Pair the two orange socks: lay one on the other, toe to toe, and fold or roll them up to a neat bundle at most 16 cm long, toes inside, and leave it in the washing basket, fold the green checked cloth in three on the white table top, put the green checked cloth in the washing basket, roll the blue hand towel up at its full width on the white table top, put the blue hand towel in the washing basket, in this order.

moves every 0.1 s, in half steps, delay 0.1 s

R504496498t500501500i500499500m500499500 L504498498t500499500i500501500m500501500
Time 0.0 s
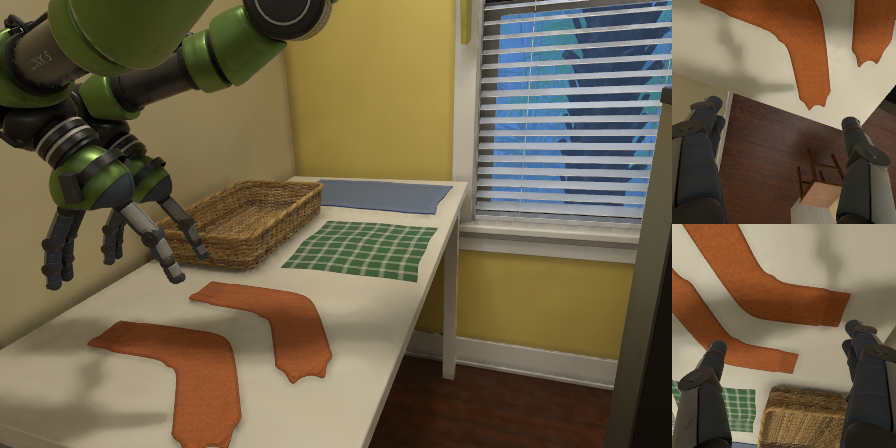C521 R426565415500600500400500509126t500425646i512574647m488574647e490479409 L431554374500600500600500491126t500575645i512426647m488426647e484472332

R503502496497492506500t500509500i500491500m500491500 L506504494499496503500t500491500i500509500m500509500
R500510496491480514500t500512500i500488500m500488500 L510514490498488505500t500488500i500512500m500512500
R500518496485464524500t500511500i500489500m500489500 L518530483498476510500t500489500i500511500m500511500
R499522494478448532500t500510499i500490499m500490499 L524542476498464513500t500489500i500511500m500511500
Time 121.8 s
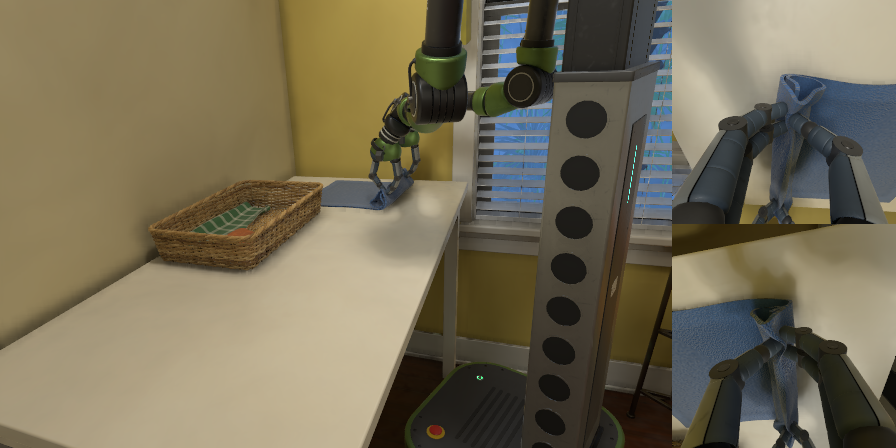C521 R550592621510599495590489459000t500490645i512503647m488504647e616523552 L530593576511599495410512541000t500513645i512496647m488499647e548519487

R421502535473502442500 L421506535476500442500
R427514532477500449500 L428518531479502448500t500473485
R442522524483500459500t500527484 L442524524483500459500
R464526513488500473500 L462526514488500473500
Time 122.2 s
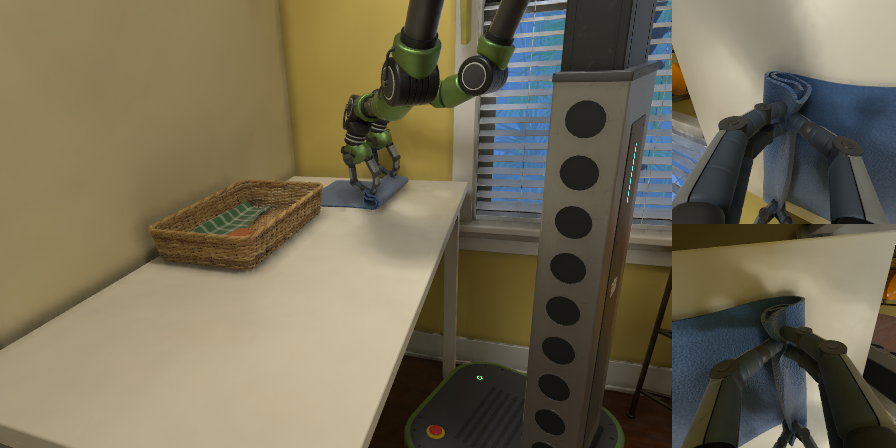C521 R539594627539590482582457462000t500490645i512504647m488504647e592513572 L519595582540590482418544538000t500513645i512496647m488499647e536510506

R484520504494500485500 L481520503
L495512498497500495500
hold
R501500497500500500500
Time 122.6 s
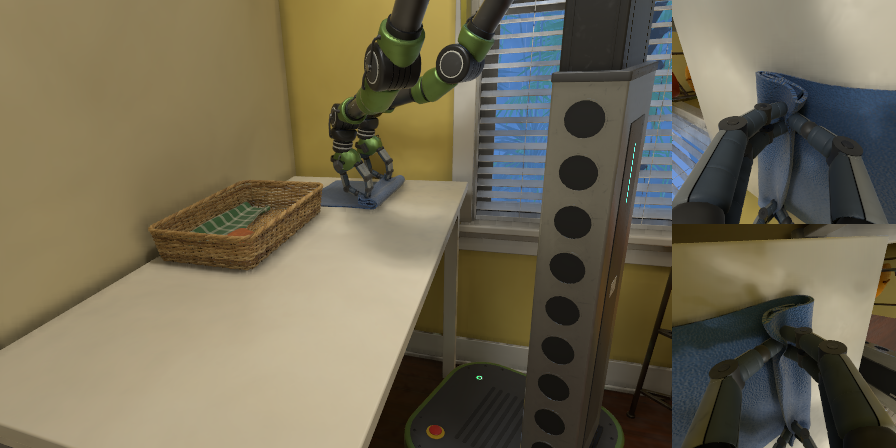C521 R537597628545587479579450463000t500490645i512504648m488504647e585508578 L517597583546587479421550536000t500513645i512496647m488499647e532505513

hold
R499500498
hold
hold
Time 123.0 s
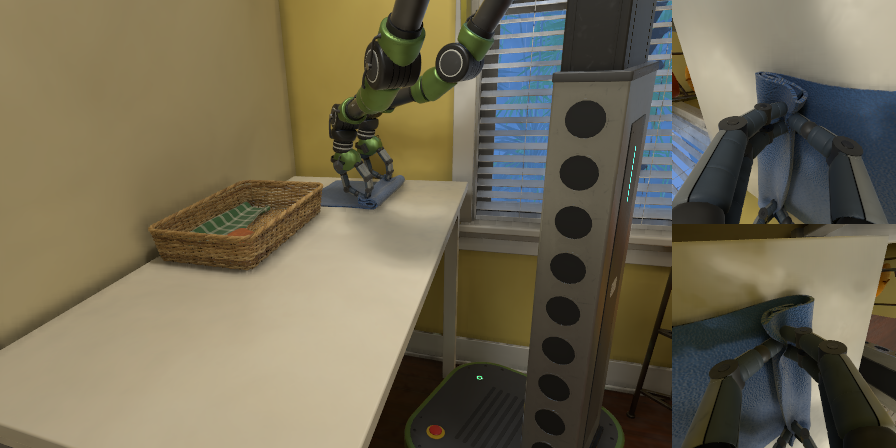C521 R537597628545587479579450464000t500490645i512504648m488504647e585508578 L517598583546587479421550536000t500513645i512496647m488499647e532504513

R497498499505500509500i500476486m500479488 L496500497504500507500i500521488m500522487
R494498501508500516500t500516491i500488492m500490493 L493500499508500516500t500483492i500510493m500510493
R490498503511500521500t500494499i500510498m500511499 L489500501511500521500t500504499i500489499m500487499
R488496504511500526500t500479501i500521499m500524500 L490496503513500525500t500518501i500476500m500474500
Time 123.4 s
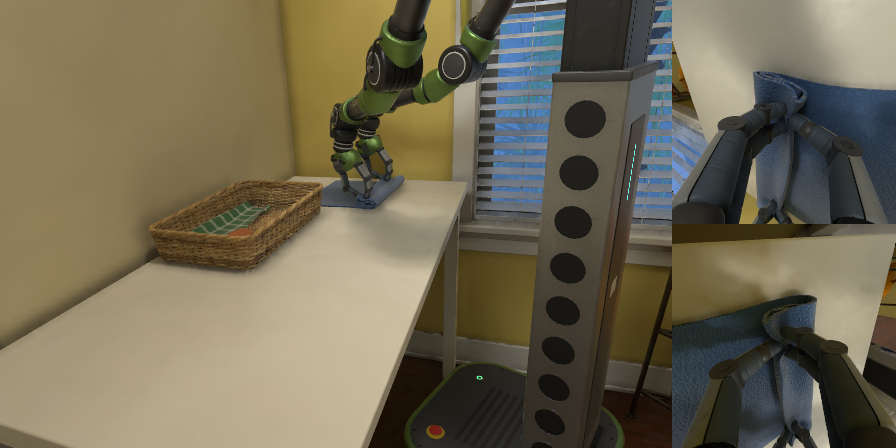C521 R536597628539590482582457462000t500490644i512506646m488507646e588511576 L516598583540590482418544538001t500512644i512493646m488495647e534507510

R488496504511500526500t500475502i500528500m500527501 L488494504511500526500t500522501i500475500
R486494503511500526500t500480501 L487494505511500526500t500518501i500479500m500477500
R487492505513500525500t500492500i500512500m500510500 L487492505511500526500t500508501i500490500m500488500
R488488504514500526500m500503500 L487488505512500527500t500502500i500497500m500494499
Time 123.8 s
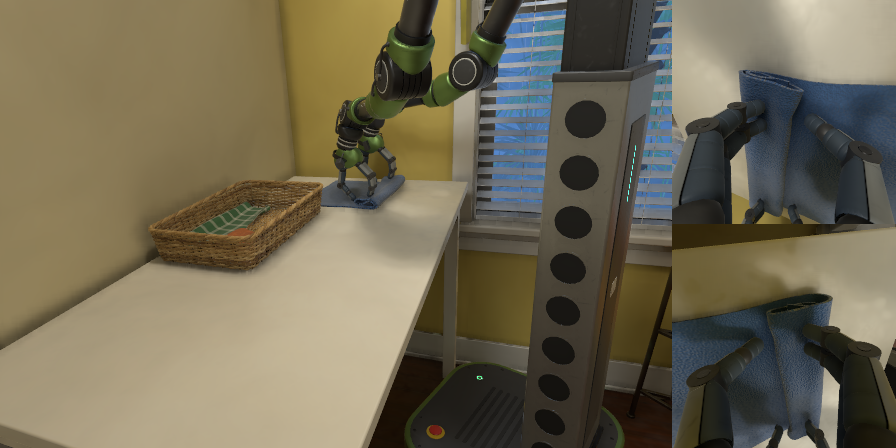C521 R533597629526596488587471460049t500466645i512532647m488532647e594514571 L513597584527596488413530540048t500534645i512468646m488469647e537511505

R490472503514500531500 L490472503514500531500m500499500
R496452500517500536500 L495452498517500536500t500499500
R511442492522500545500 L513442491522500545500
R533442480526500552500i500499500 L531442481526500552500
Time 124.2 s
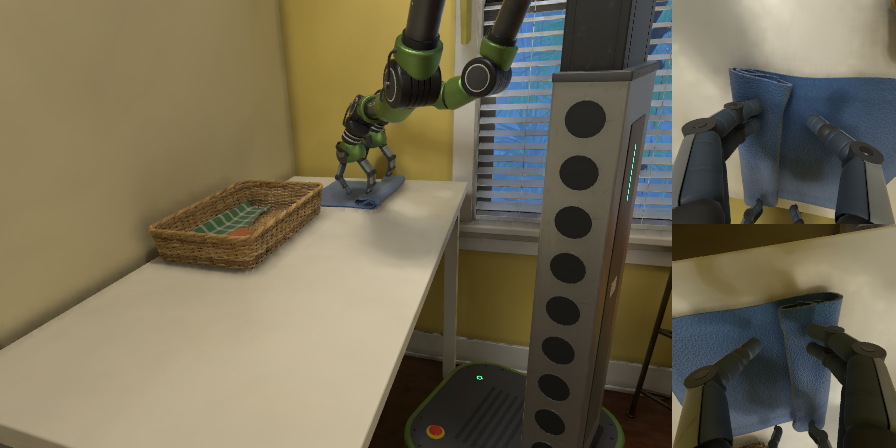C521 R531591630508600497590491458049t500466645i512533646m488532647e603519564 L512592585508600496410509542048t500533645i512468646m488468647e542515497

R558456469526500557500 L556456470526500557500
R577470461527500558500 L575470462527498558500
R587484458526500557500 L585484459526500557500
R585496459526500554500 L581496461526500554500
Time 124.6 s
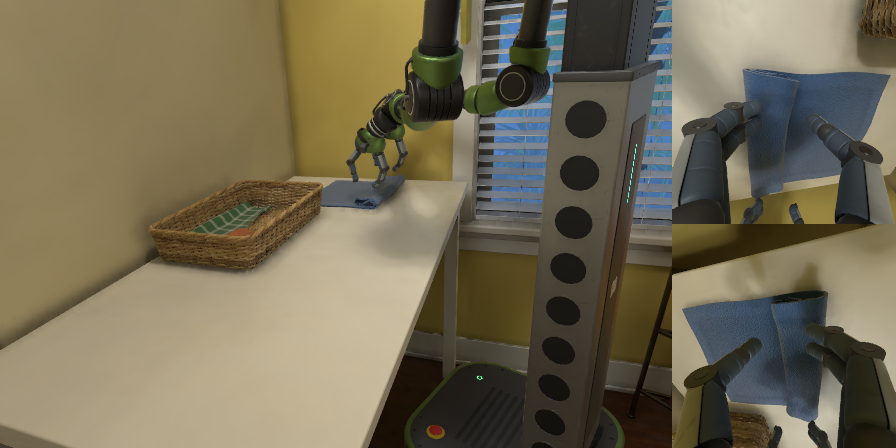C521 R541585625477597510588525460049t500466645i512532647m488532647e622524545 L521586580477597510412475540048t500533646i512468646m488468647e551521483

R572510466522500545500 L569512468522500545500
R555528475519502535500 L550528475519500535500
R533550485512502523500 L531548486512500523500
R515564494 L514564492
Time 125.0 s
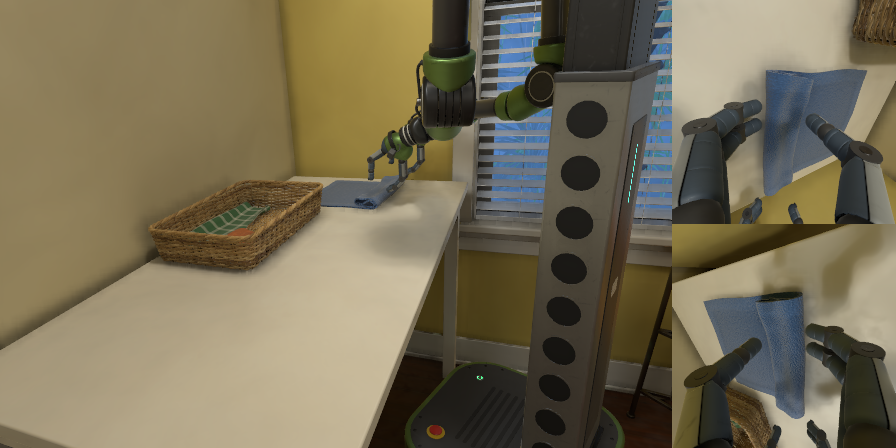C521 R550588621456588520580548464049t500466645i512532647m488532647e630523532 L530589576457588520420452536048t500533646i512468646m488468647e554522478

R504562498 L504562498
R500550500 L497550499
R499532498 L497530499
hold
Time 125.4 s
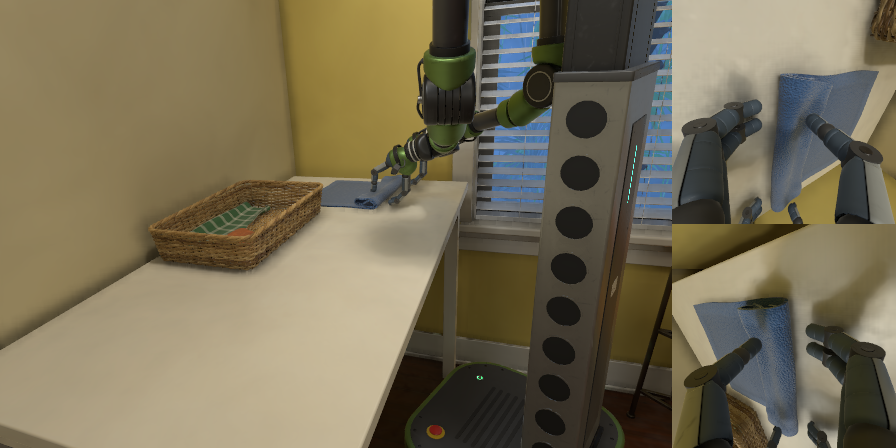C521 R550597621455587521579550464049t500466645i512532647m488532647e628523534 L530598576455587521421450536048t500533646i512468646m488468647e555521482

L501504497
hold
hold
hold
R492502502501500502500t500505500i500495500m500494500 L492502502t500495500i500505500m500505500
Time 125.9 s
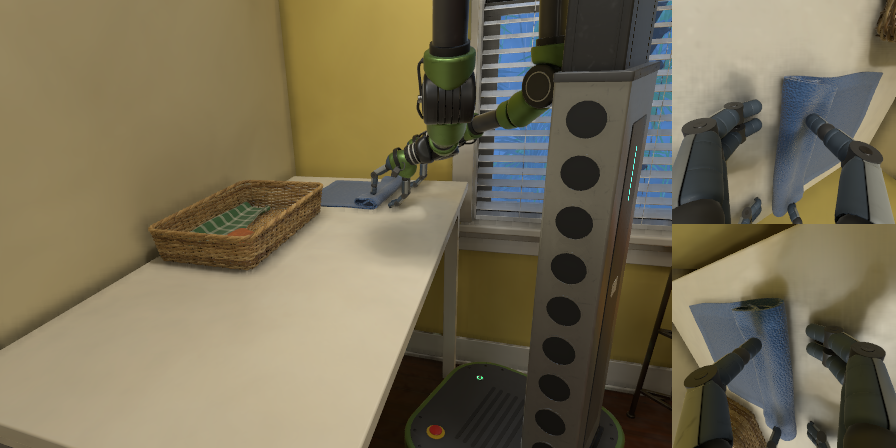C521 R550598621455587521579550464049t500466645i512532647m488532647e628523534 L530599576455587521421450536048t500533646i512468646m488468647e555521482

R483504507 L483504507501500502500
R475504509502500504500t500505500i500495500 L475506509t500495500m500505500
R474502511t500505500i500495500m500494500 L475504509502500504500t500495500i500505500m500505500
R483502507502500504500t500505500i500495500m500494500 L484504504t500495500i500505500m500505500
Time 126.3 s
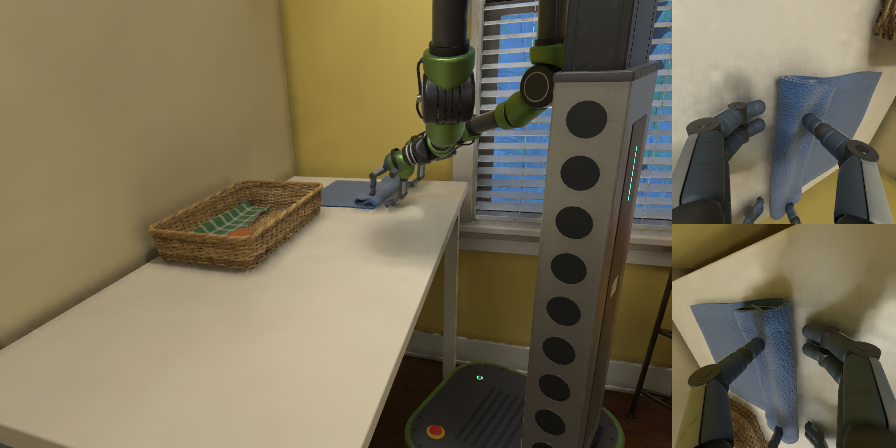C521 R548599622454586522578551464040t500471645i512527646m488527647e627523536 L528599577454586521421450536039t500529646i512472646m488472647e555520483

R492502502t500505500i500495500m500494500 L494502501502500504500t500495500m500505500
R501502497502500504500t500505500i500495500m500494500 L501502497502500504500t500495500i500504500m500505500
R504502495t500505500i500495500m500494500 L504502495502500504500t500495500i500504500m500505500
R504502495502500504500t500505500i500495500m500494500 L504502495502500504500t500495500i500504500m500505500
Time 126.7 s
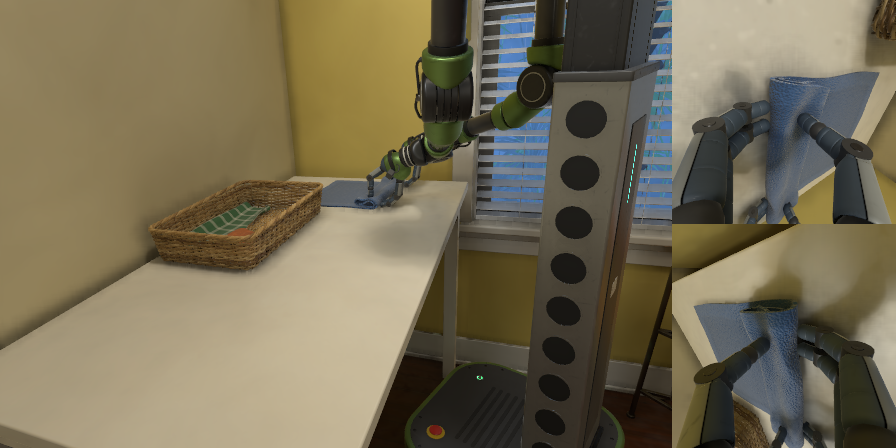C521 R546599623452585522577553465026t500477645i512521646m488520647e626523538 L526600578453585522422448535027t500522646i512478646m488479647e555520485

Rt500505500i500495500m500494500 Lt500495500i500504500m500505500
R501502497502500504500t500505500i500495500m500494500 L501502497502500504500t500495500i500504500m500505500
Rt500505500i500495500m500494500 L499502498t500495500i500504500m500505500
R499502498502500504500t500505500i500495500m500494499 L499504498502500504500t500494500i500504500m500505500
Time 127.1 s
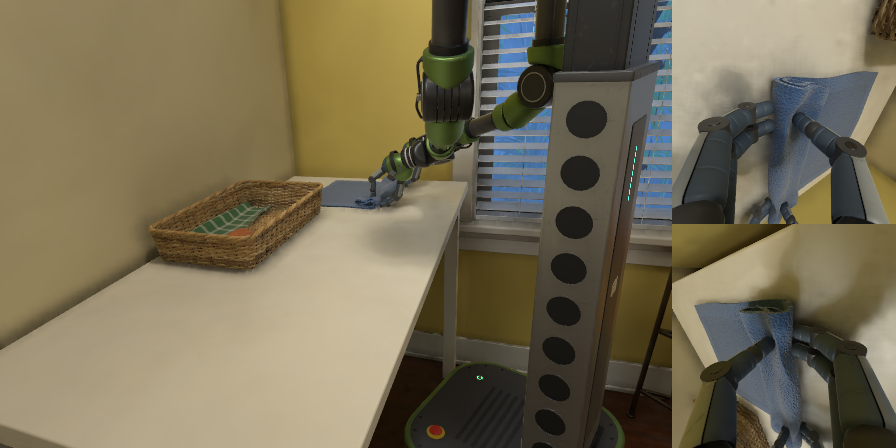C521 R547600623451584523576554465015t500483645i512516647m488513647e627523537 L526600578451584523423446535017t500517646i512482646m488484647e555520485

R500502500t500505500i500495500m500494499 Lt500494499i500505500m500506499
R500504500502500504500t500506500i500495500m500494500 L499504498502500504500t500493499i500505500m500506499
Rt500502500i500494500m500494500 L499504498t500498499i500505500m500506499
R506502494t500501499i500493499m500493499 L506502494i500506499m500506499
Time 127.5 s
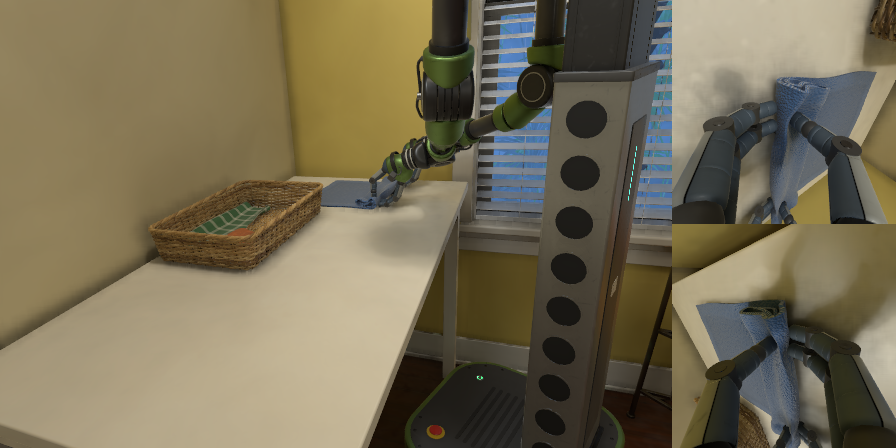C521 R547601623450583524576556465009t500485647i512513647m488510648e626523538 L526601578450583523424445534011t500514646i512485647m488487647e556520486

R515498490i500492499m500491498 L517500489i500506500m500507499
R539496479i500492499m500491499 L539498479i500506500m500507499
R559492471i500492499 L559494471t500497499i500506499m500507499
R577492461i500492499 L575492462i500508499m500507499
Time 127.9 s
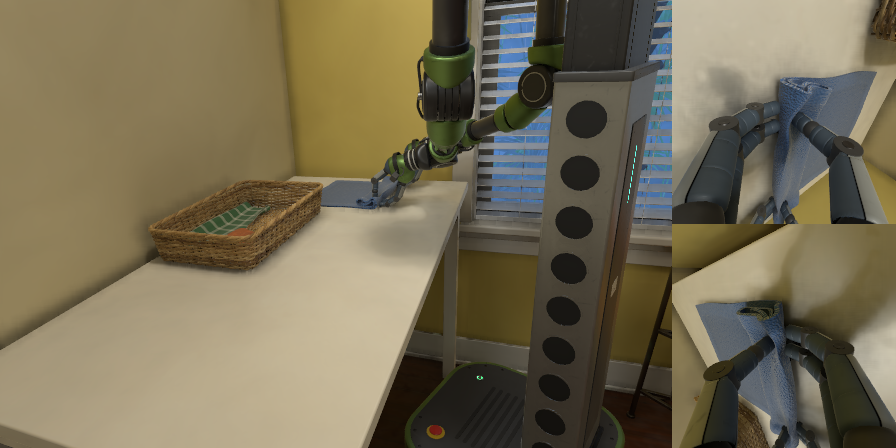C521 R550600622449583524575556466008t500481647i512508648m488506649e628523534 L530601577450583524424444534011t500517647i512489648m488490648e557520484

R580490459t500511497i500493497m500491496 L580490459i500508499m500508499
R572492464t500522491i500485492m500484491 L572492464i500508499m500508499
R555492471t500531484i500478487m500476486 L556494473i500509498m500508498
R534496482t500532482i500476486m500475485 L534496484t500489496i500508496m500508496
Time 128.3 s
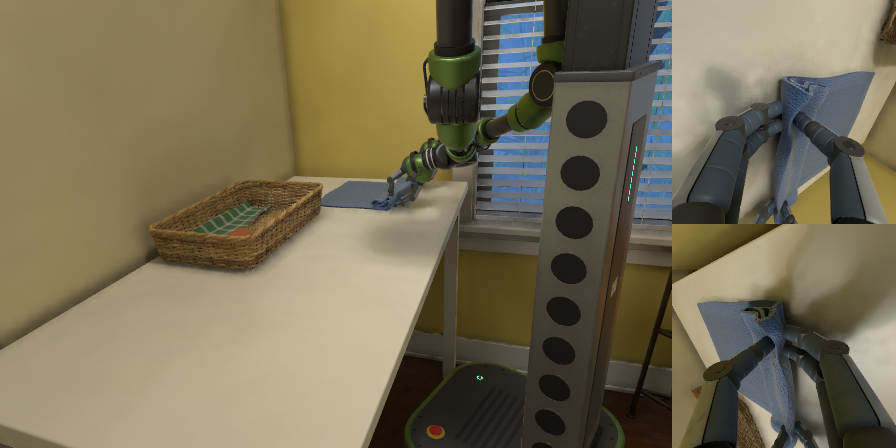C521 R562599616449583524575556466005t500483646i512506648m488504648e630522525 L542600571449583524424444534009t500519647i512492648m488493649e559521481

Rt500531483 Lt500478491i500516492m500516492
Lt500469484i500523487m500523487
L501498497t500468482i500525486m500524486
Lt500469483
